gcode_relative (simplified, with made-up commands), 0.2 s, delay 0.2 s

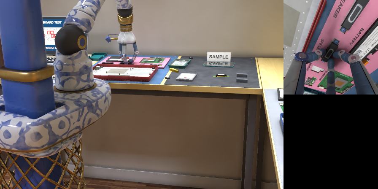R 583 99 825, 0 0 -100, 96 28 0, 18, tips 0 -22 147, 10 8 147, -14 9 145. Base. Camera -1002 -907 1261, 82 48 -31, 50 -87 -3

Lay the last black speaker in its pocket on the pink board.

G91 G1 X0.7 Y-0.1 Z0.3 A0.0 B0.0 C0.0 S23.1
M100 (thumb) 0.0 -1.8 0.2
M100 (index) 1.9 1.2 0.4
M100 (middle) -1.8 1.2 0.1
